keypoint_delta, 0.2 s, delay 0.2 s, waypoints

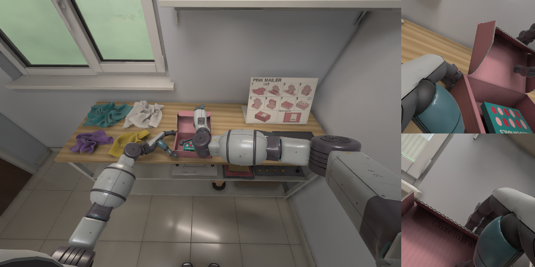R -6 601 621, 2 69 72, 2 -72 69, 55, tips 21 21 153, 30 97 155, 6 97 155. L -137 716 522, 89 46 0, 0 0 -100, 119, tips 21 21 147, 30 -136 150, 6 -130 154. Base. Head 1 50. Camera 1513, 0 77 64, 100 0 0

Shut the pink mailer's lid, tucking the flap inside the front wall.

R502472504497522458498525490t500491500i500505500m500505499 L501500501499501500498501500t499491502i500514504m500507500 B500500500 E498499
